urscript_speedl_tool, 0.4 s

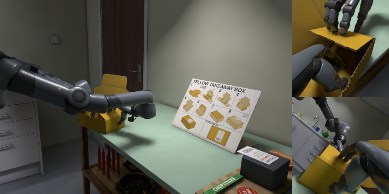R -158 379 1128, -53 74 42, -59 -68 44, 72, tips 17 4 123, 28 90 125, 6 94 124, -16 90 121. L -252 435 1167, -3 94 -35, -92 -16 -35, 27, tips 17 -26 123, 26 -70 125, 6 -68 125, -14 -65 119. Base. Camera 1261, 0 23 97, 100 -2 0

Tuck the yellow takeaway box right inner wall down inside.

speedl(in_tool([0.026, -0.001, 0.011, 0.04, 0.01, 0.01]), a=5) # right
rq_move(68) # right
set_thumb([0.000, 0.000, 0.000]) # right
set_index([0.000, 0.000, 0.000]) # right
set_middle([0.000, -0.008, 0.000]) # right
set_ring([0.000, 0.000, 0.000]) # right
speedl(in_tool([0.009, 0.019, -0.010, 0.14, 0.62, -0.25]), a=5) # left
rq_move(185) # left
set_thumb([0.000, 0.000, 0.000]) # left
set_index([0.000, 0.003, 0.000]) # left
set_middle([0.000, 0.000, 0.000]) # left
set_ring([0.001, -0.004, 0.000]) # left
set_base([0.000, 0.000, 0.000])
